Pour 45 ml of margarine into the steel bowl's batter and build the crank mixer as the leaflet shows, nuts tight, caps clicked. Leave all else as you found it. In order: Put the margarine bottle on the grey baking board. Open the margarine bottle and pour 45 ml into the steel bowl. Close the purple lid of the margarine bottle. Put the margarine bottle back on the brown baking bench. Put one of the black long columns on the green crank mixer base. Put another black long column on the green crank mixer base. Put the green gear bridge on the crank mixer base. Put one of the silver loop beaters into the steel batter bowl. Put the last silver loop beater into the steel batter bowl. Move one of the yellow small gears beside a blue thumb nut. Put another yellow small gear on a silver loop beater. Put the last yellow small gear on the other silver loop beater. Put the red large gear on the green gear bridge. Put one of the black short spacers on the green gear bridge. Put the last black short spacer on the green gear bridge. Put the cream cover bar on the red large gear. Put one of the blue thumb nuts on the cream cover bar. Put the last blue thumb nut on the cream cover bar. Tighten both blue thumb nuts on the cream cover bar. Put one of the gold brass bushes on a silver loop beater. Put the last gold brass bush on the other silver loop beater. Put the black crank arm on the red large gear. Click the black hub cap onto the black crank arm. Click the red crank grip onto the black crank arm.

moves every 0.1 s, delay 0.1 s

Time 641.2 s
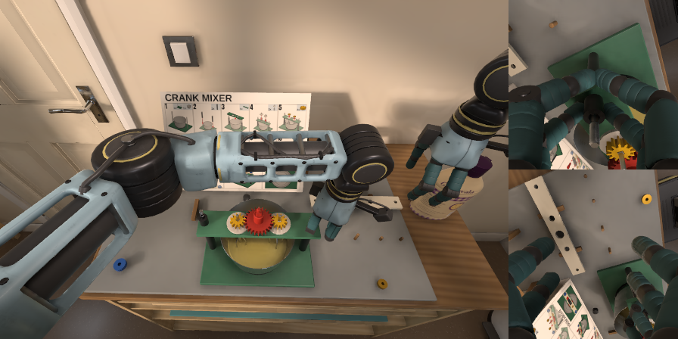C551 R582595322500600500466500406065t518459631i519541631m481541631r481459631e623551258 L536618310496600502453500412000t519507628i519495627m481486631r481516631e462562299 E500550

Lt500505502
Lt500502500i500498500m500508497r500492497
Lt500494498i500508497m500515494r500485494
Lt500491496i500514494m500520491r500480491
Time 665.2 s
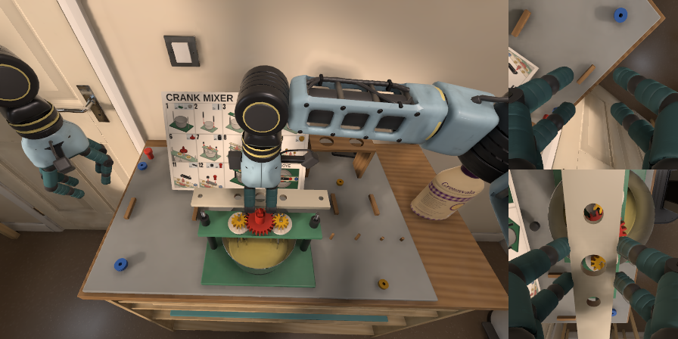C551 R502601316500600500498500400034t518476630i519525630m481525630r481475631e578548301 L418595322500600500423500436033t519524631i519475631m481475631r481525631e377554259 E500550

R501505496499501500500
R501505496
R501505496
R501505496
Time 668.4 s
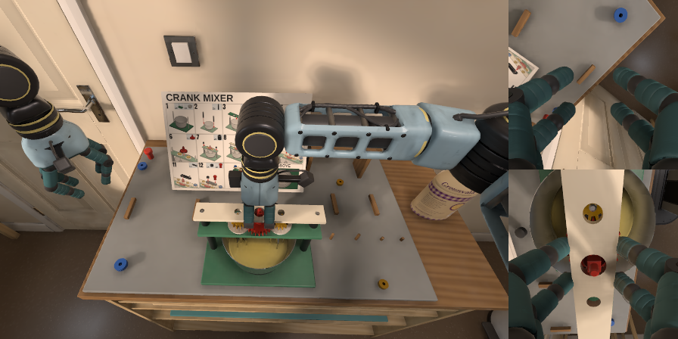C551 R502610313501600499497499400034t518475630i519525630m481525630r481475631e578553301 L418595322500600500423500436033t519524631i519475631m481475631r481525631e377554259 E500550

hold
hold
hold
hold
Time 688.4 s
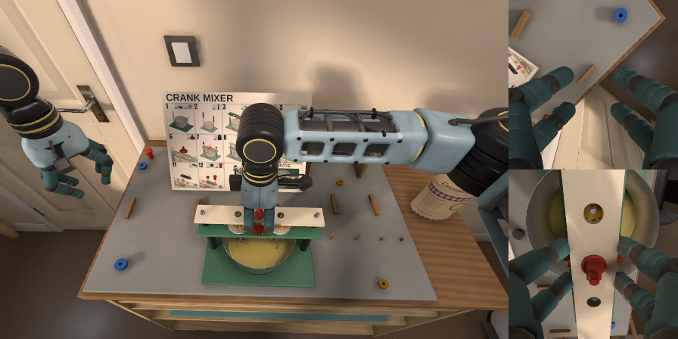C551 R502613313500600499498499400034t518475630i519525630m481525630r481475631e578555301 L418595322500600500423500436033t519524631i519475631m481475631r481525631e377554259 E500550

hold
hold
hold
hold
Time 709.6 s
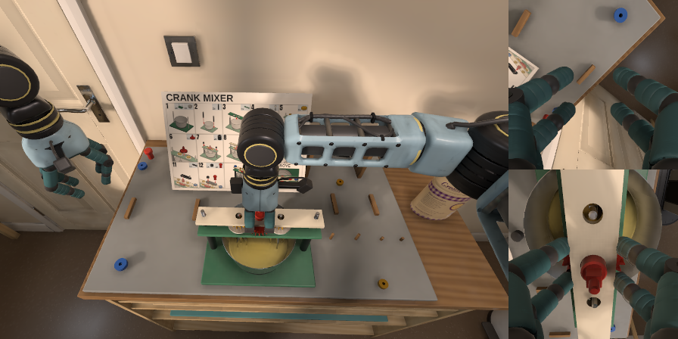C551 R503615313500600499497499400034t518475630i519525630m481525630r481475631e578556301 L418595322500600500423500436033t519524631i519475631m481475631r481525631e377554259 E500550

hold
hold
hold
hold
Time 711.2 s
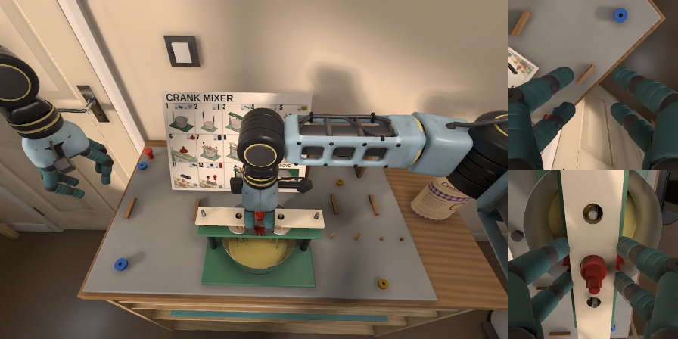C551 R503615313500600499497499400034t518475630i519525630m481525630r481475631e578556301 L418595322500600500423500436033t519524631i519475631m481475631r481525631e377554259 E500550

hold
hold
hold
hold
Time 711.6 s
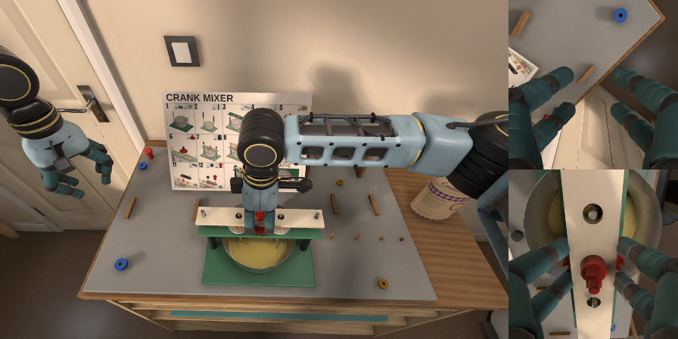C551 R503615313500600499497499400034t518475630i519525630m481525630r481475631e578556301 L418595322500600500423500436033t519524631i519475631m481475631r481525631e377554259 E500550

hold
hold
hold
hold
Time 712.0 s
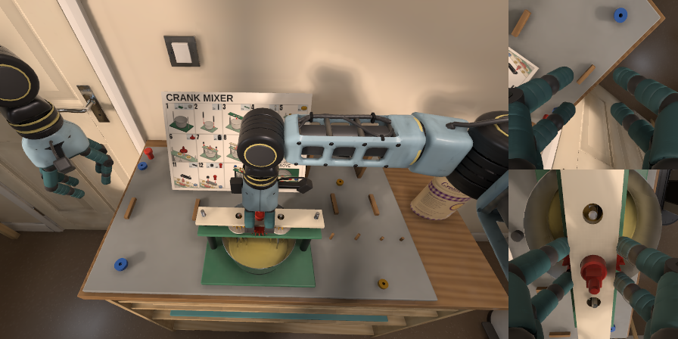C551 R503615313500600499497499400034t518475630i519525630m481525630r481475631e578556301 L418595322500600500423500436033t519524631i519475631m481475631r481525631e377554259 E500550

hold
hold
hold
hold
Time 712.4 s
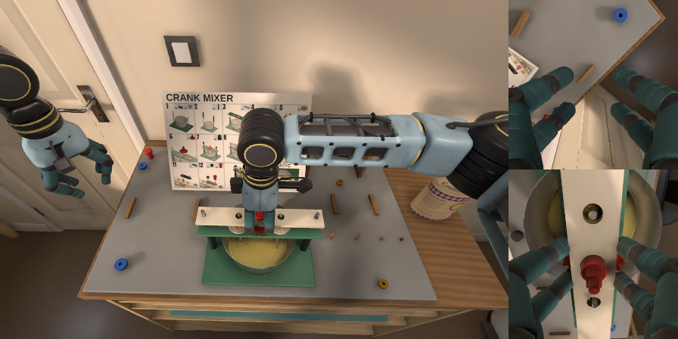C551 R503615313500600499497499400034t518475630i519525630m481525630r481475631e578556301 L418595322500600500423500436033t519524631i519475631m481475631r481525631e377554259 E500550

hold
hold
hold
hold
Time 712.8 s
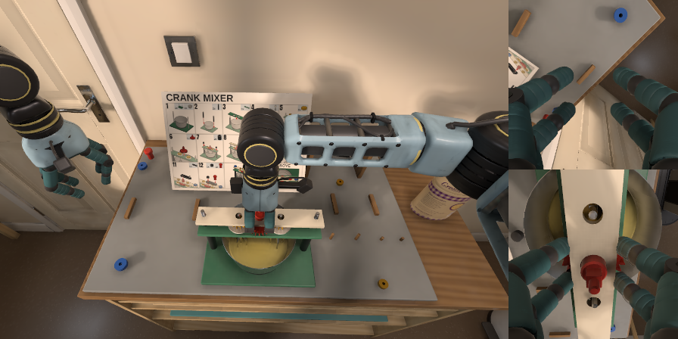C551 R503615313500600499497499400034t518475630i519525630m481525630r481475631e578556301 L418595322500600500423500436033t519524631i519475631m481475631r481525631e377554259 E500550

hold
hold
hold
hold
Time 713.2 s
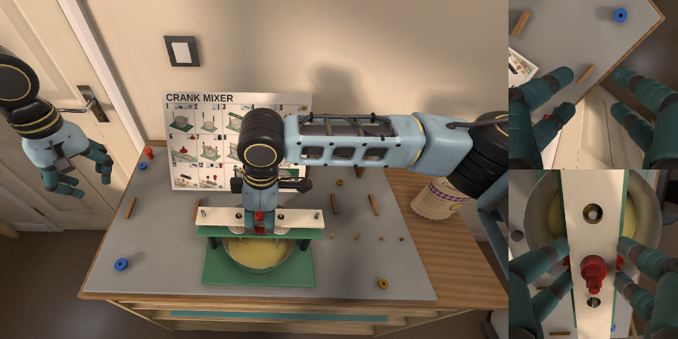C551 R503615313500600499497499400034t518475630i519525630m481525630r481475631e578556301 L418595322500600500423500436033t519524631i519475631m481475631r481525631e377554259 E500550

hold
hold
hold
hold
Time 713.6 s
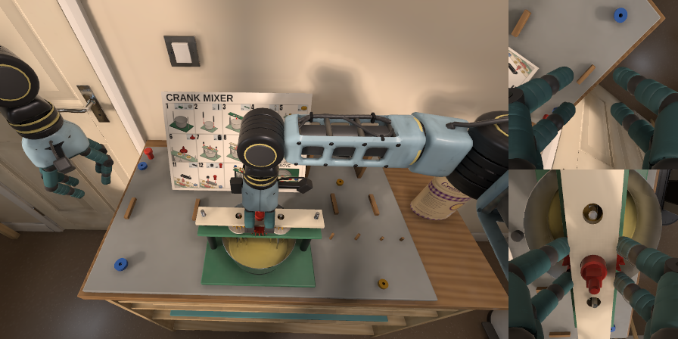C551 R503615313500600499497499400034t518475630i519525630m481525630r481475631e578556301 L418595322500600500423500436033t519524631i519475631m481475631r481525631e377554259 E500550

hold
hold
hold
hold
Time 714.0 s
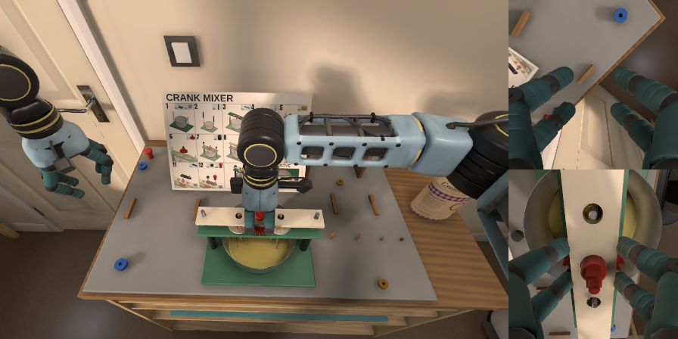C551 R503615313500600499497499400034t518475630i519525630m481525630r481475631e578556301 L418595322500600500423500436033t519524631i519475631m481475631r481525631e377554259 E500550

hold
hold
hold
hold
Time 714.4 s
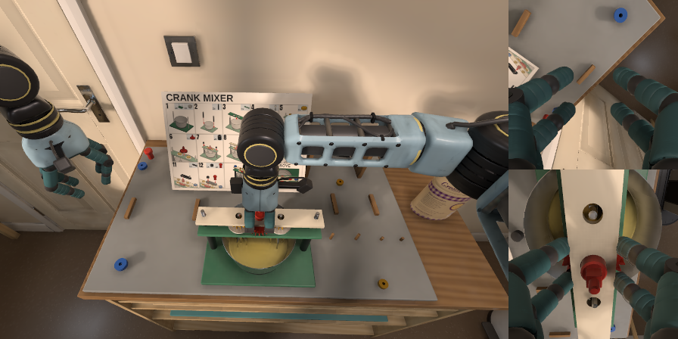C551 R503615313500600499497499400034t518475630i519525630m481525630r481475631e578556301 L418595322500600500423500436033t519524631i519475631m481475631r481525631e377554259 E500550

hold
hold
hold
hold
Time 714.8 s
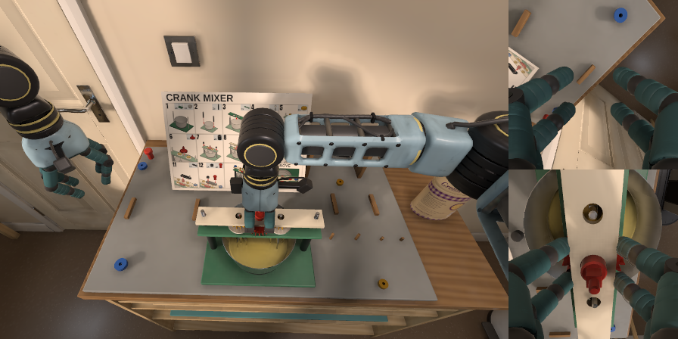C551 R503615313500600499497499400034t518475630i519525630m481525630r481475631e578556301 L418595322500600500423500436033t519524631i519475631m481475631r481525631e377554259 E500550

hold
hold
hold
hold
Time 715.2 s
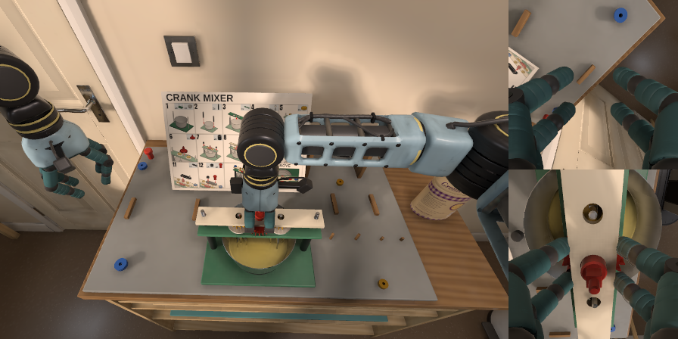C551 R503615313500600499497499400034t518475630i519525630m481525630r481475631e578556301 L418595322500600500423500436033t519524631i519475631m481475631r481525631e377554259 E500550

hold
hold
hold
hold
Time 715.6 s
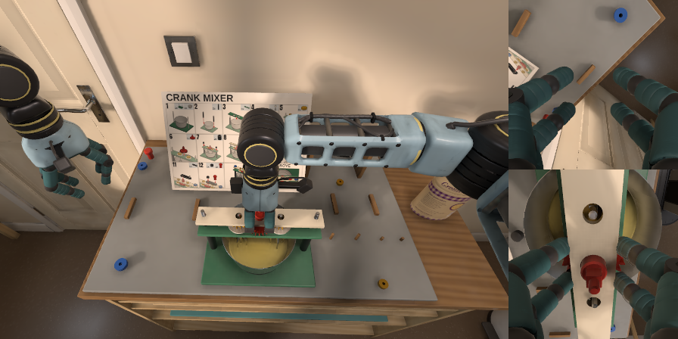C551 R503615313500600499497499400034t518475630i519525630m481525630r481475631e578556301 L418595322500600500423500436033t519524631i519475631m481475631r481525631e377554259 E500550

hold
hold
hold
hold
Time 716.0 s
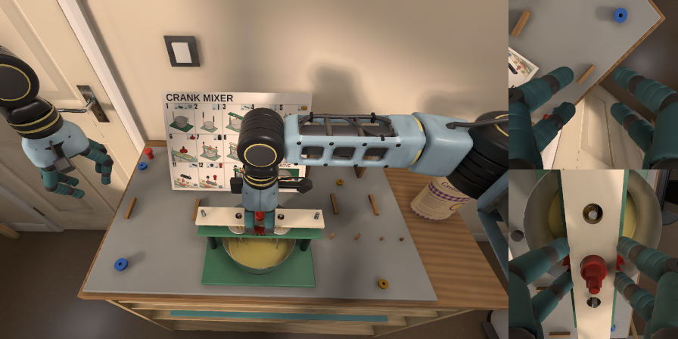C551 R503615313500600499497499400034t518475630i519525630m481525630r481475631e578556301 L418595322500600500423500436033t519524631i519475631m481475631r481525631e377554259 E500550

hold
hold
R501499499
hold
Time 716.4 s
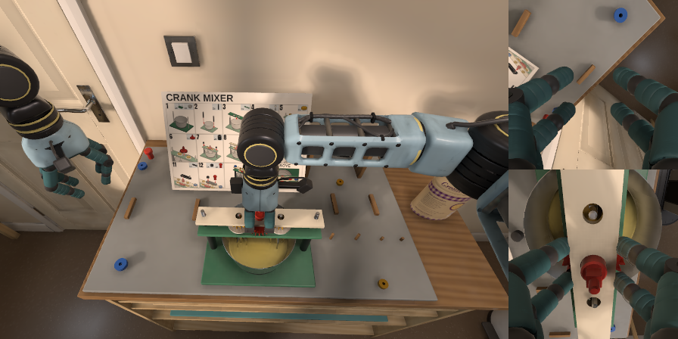C551 R503615313500600499497499400034t518475630i519525630m481525630r481475631e578556301 L418595322500600500423500436033t519524631i519475631m481475631r481525631e377554259 E500550

hold
hold
R501500499t500514496i500475490m500476491r500524490 Lt500506500i500494500m500494500r500506500
Rt500505499i500491498m500492498r500509498 Lt500509500i500491500m500492500r500508500
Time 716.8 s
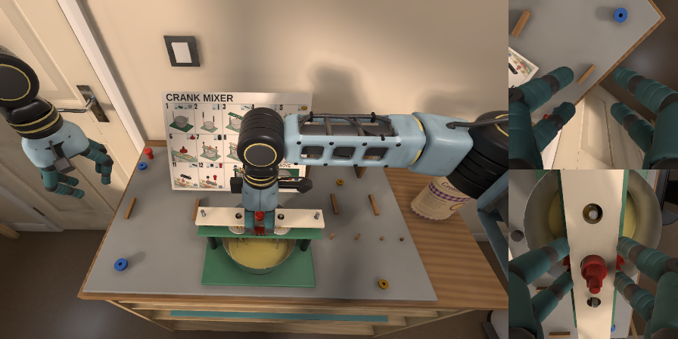C551 R503615313500600499498499400034t518475630i519525630m481525630r481475631e578556301 L418595322500600500423500436035t519526631i519474631m481474631r481526631e377554259 E500550

Rt500499500i500501500m500501500r500499500
Rt500497500i500503500m500503500r500497500
Rt500495500i500505500m500505500r500495500 Li500498500
Rt500492500i500508500m500508500r500492500
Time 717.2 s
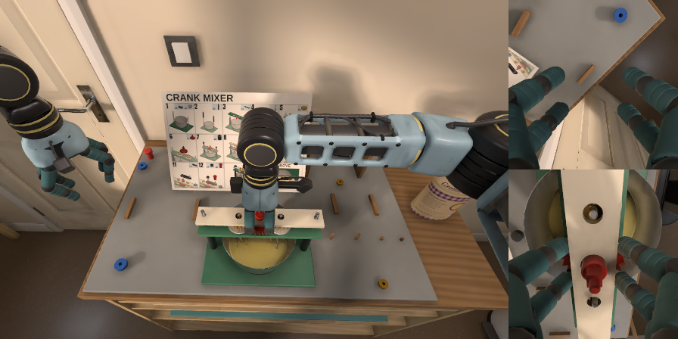C551 R503615313500600499498499400039t518472631i519528631m481528631r481472631e578556301 L418595322500600500423500436049t519533631i519467631m481468631r481532631e377554259 E500550

Rm500506500
Ri500504500
Rr500498500 L501500498
L500505497
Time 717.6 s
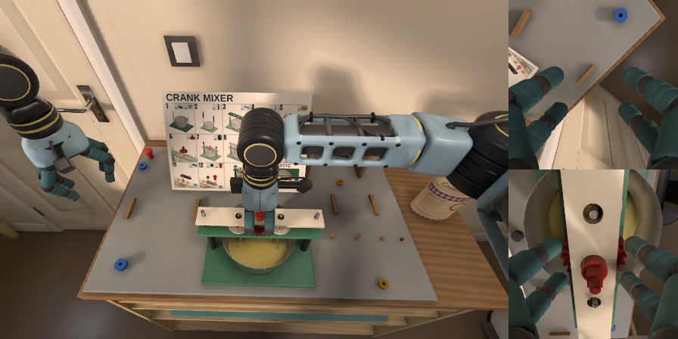C551 R503615313500600499497499400053t518465631i519534631m481534631r481466631e578556301 L418595322500600500423500436050t519533631i519467631m481467631r481532631e377554259 E500550

R501501498 L500512495
L499518493500499500500
R502498498 L498522491
R505487499 L497526489
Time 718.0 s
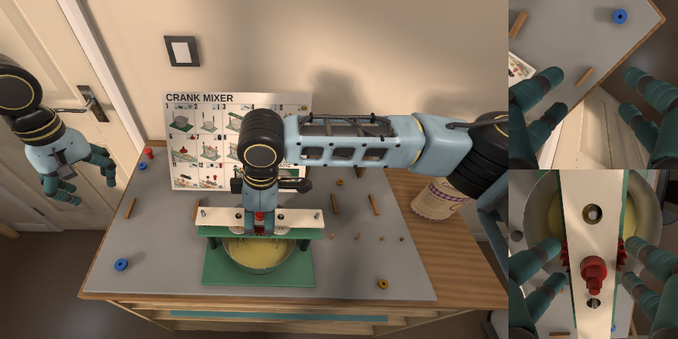C551 R503615313500600499497499400053t518465631i519534631m481534631r481466631e578556301 L417601320500600500424500435050t519533631i519467631m481467631r481532631e376555256 E500550

R511477500 L498529489500499500500
R527476502501503500500 L498530488
R544481504501505500500 L498530489500498500500
R556487505500506500500 L498530488
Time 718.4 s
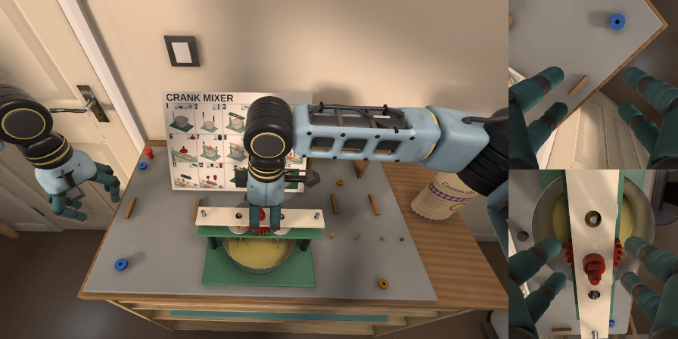C551 R511608314500600500495500400053t518465631i519534631m481534631r481466631e586553298 L416612317500600500425500434050t519533631i519467631m481467631r481532631e375556252 E500550

R560489505500507500500 L498530489
R561490505500507500500e547495470 L497530489501499500500
R560490505500507499500e543494468 L497531488
R560490505500507499500e539494466 L497531488500499500500
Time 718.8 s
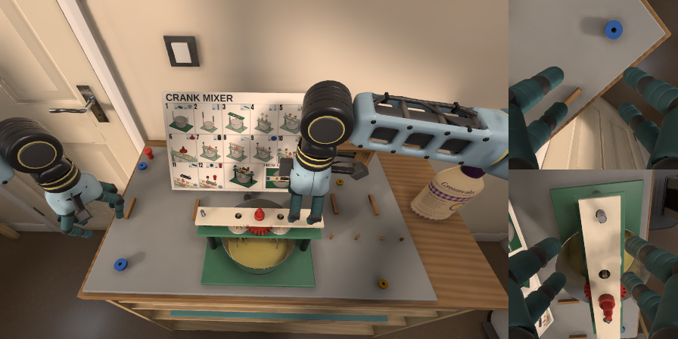C551 R529604316499600500487500401053t518465631i519534631m481534631r481466631e603552288 L415622314500600500425500433050t519533631i519467631m481467631r481532631e374556249 E500550

R560490505500507499500 L497531488500498500500
R560490506500507500500 L497530489
R561490506500507499500 L497530489
R561490505500507499500 L497530489500499500500
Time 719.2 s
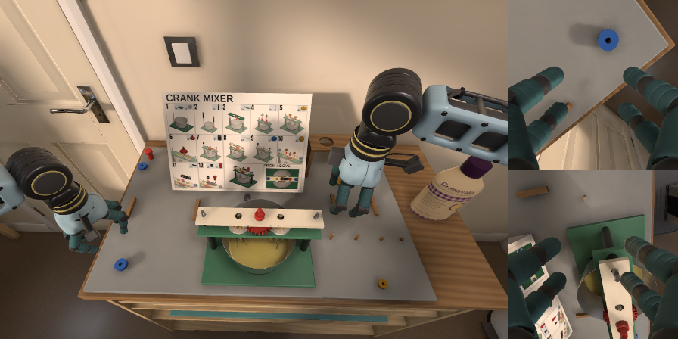C551 R550601318499600500479500402053t518465631i519534631m481534631r481466631e615551274 L413633310500600500427500432050t519533631i519467631m481467631r481532631e374558248 E500550

R560490505500507499500 L497529489
R558490505500507499500 L497526490500499500500
R556490505500506499500 L497522491
R547492504500505499500 L498518493501499500500
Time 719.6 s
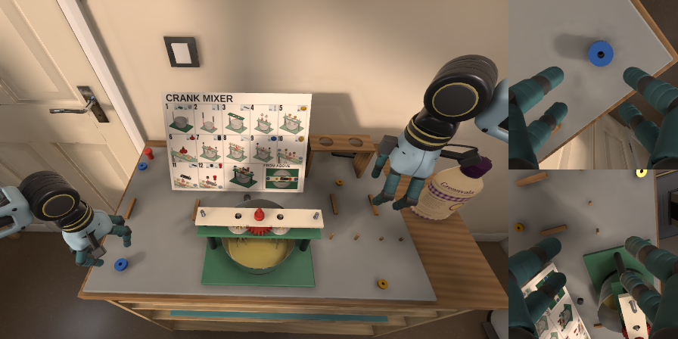C551 R571598321500600500470500404053t518465631i519534631m481534631r481466631e622551262 L412644306500600500427500431050t519533631i519467631m481467631r481532631e374559247 E500550

R537494503500504499500 L498514494
R522496501 L499508496
R510498500
hold
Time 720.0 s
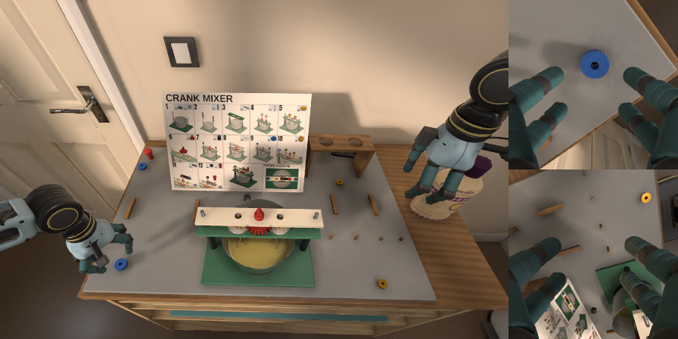C551 R583596322500600500466500406053t518465631i519534631m481534631r481466631e624551258 L411649305500600500428500431050t519533631i519467631m481467631r481532631e373560247 E500550

hold
hold
hold
hold
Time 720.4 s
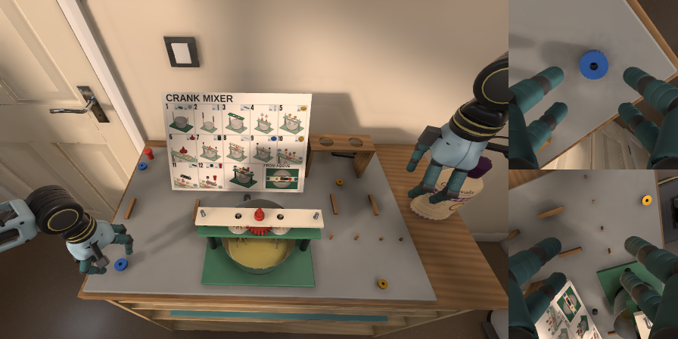C551 R583596322500600500466500406053t518465631i519534631m481534631r481466631e624551258 L412649305500600500428500431050t519533631i519467631m481467631r481532631e374560247 E500550

L501500500
hold
hold
hold
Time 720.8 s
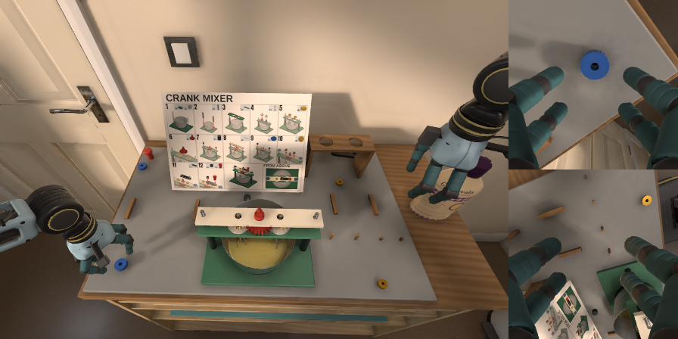C551 R583596322500600500466500406053t518465631i519534631m481534631r481466631e624551258 L412649305500600500428500431050t519533631i519467631m481467631r481532631e374560247 E500550

hold
hold
hold
hold
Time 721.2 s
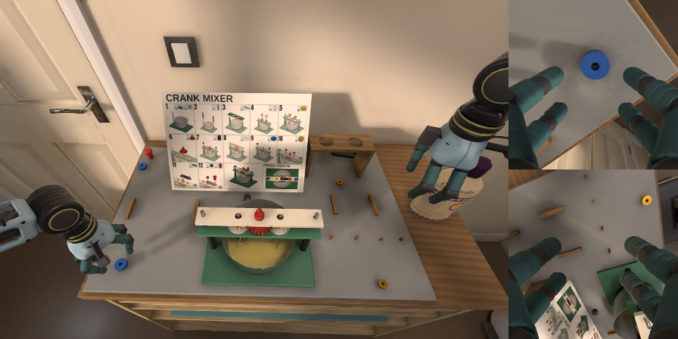C551 R583596322500600500466500406053t518465631i519534631m481534631r481466631e624551258 L412649305500600500428500431050t519533631i519467631m481467631r481532631e374560247 E500550

hold
hold
hold
hold
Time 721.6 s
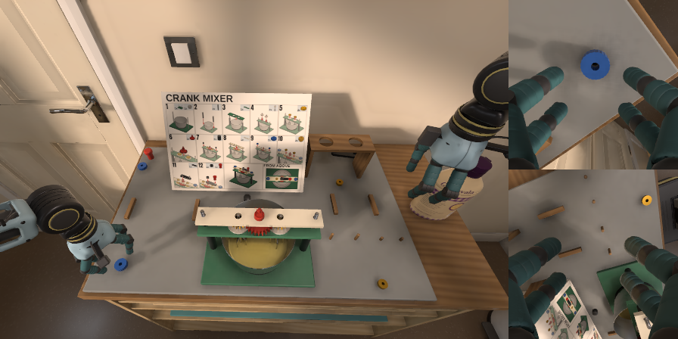C551 R583596322500600500466500406053t518465631i519534631m481534631r481466631e624551258 L412649305500600500428500431050t519533631i519467631m481467631r481532631e374560247 E500550

hold
hold
hold
hold
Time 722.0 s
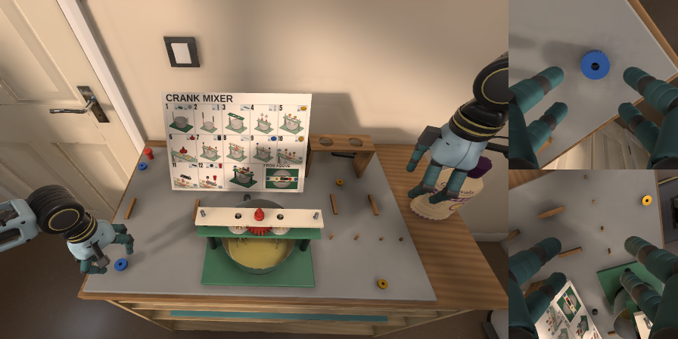C551 R583596322500600500466500406053t518465631i519534631m481534631r481466631e624551258 L412649305500600500428500431050t519533631i519467631m481467631r481532631e374560247 E500550

hold
hold
hold
hold
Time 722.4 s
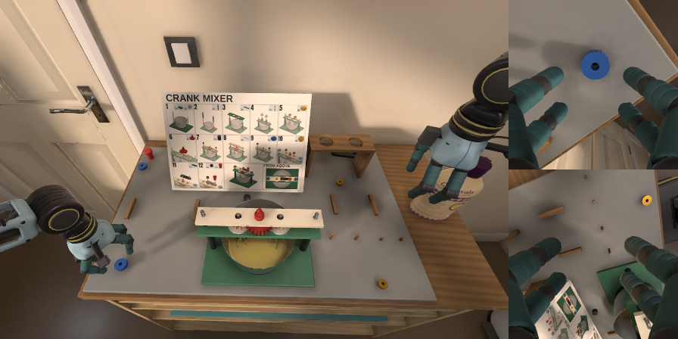C551 R583596322500600500466500406053t518465631i519534631m481534631r481466631e624551258 L412649305500600500428500431050t519533631i519467631m481467631r481532631e374560247 E500550

hold
hold
hold
hold
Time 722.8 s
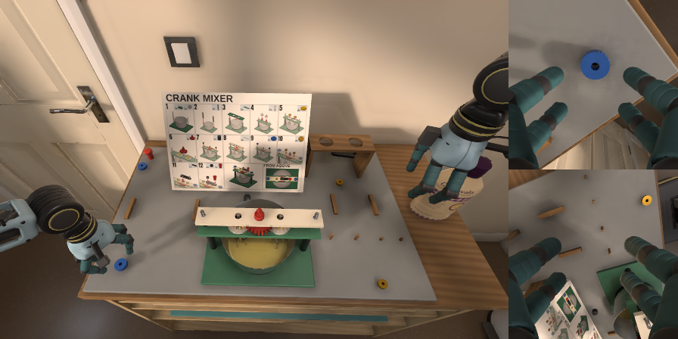C551 R583596322500600500466500406053t518465631i519534631m481534631r481466631e624551258 L412649305500600500428500431050t519533631i519467631m481467631r481532631e374560247 E500550

L499508499
L499516499499499500500
L499521499
L499519499
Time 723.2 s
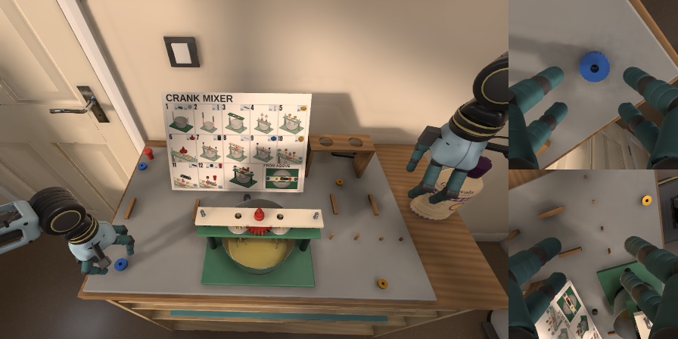C551 R583596322500600500466500406053t518465631i519534631m481534631r481466631e624551258 L412653305500600499428500430050t519533631i519467631m481467631r481532631e374562249 E500550

L499513499
hold
hold
hold
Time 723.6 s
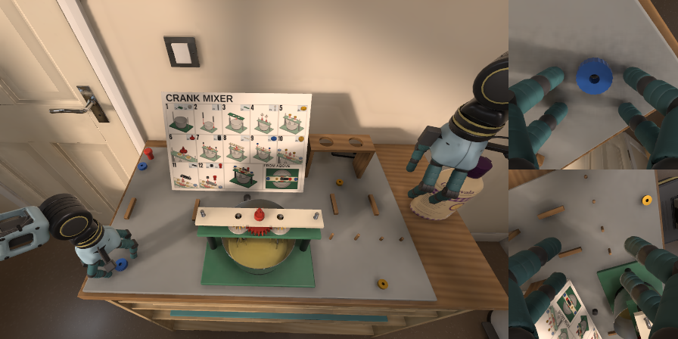C551 R583596322500600500466500406053t518465631i519534631m481534631r481466631e624551258 L411657305500600499428500430050t519533631i519467631m481467631r481532631e375563250 E500550

hold
hold
hold
hold
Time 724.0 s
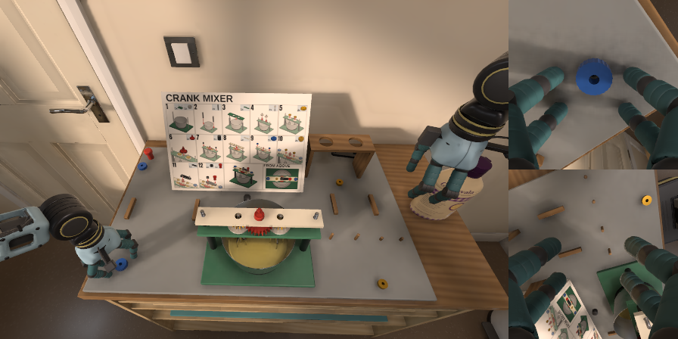C551 R583596322500600500466500406053t518465631i519534631m481534631r481466631e624551258 L411657305500600499428500430050t519533631i519467631m481467631r481532631e375563250 E500550

hold
hold
hold
hold
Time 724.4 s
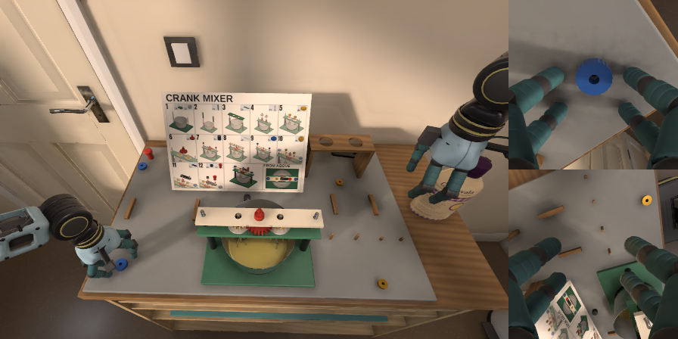C551 R583596322500600500466500406053t518465631i519534631m481534631r481466631e624551258 L411657305500600499428500430050t519533631i519467631m481467631r481532631e375563250 E500550

hold
hold
hold
hold
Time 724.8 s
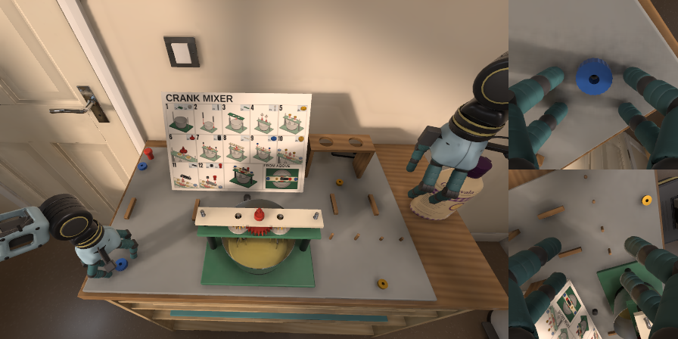C551 R583596322500600500466500406053t518465631i519534631m481534631r481466631e624551258 L411657305500600499428500430050t519533631i519467631m481467631r481532631e375563250 E500550

hold
hold
hold
hold
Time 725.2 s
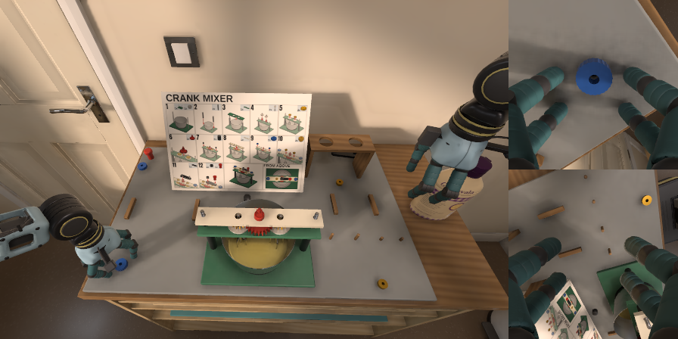C551 R583596322500600500466500406053t518465631i519534631m481534631r481466631e624551258 L411657305500600499428500430050t519533631i519467631m481467631r481532631e375563250 E500550

hold
hold
hold
hold
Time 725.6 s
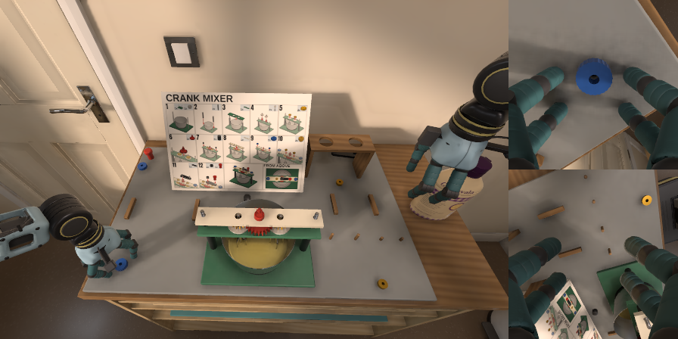C551 R583596322500600500466500406053t518465631i519534631m481534631r481466631e624551258 L411657305500600499428500430050t519533631i519467631m481467631r481532631e375563250 E500550

hold
hold
hold
hold
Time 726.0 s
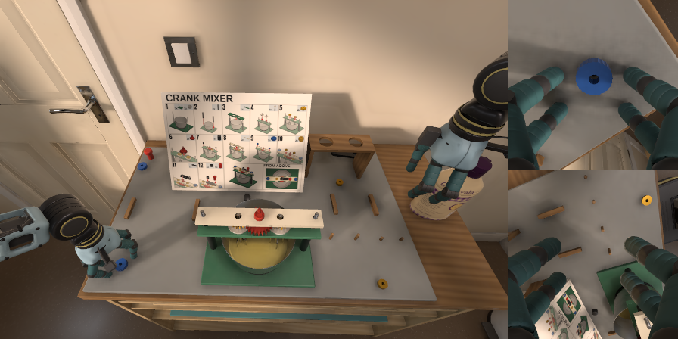C551 R583596322500600500466500406053t518465631i519534631m481534631r481466631e624551258 L411657305500600499428500430050t519533631i519467631m481467631r481532631e375563250 E500550

hold
hold
hold
hold
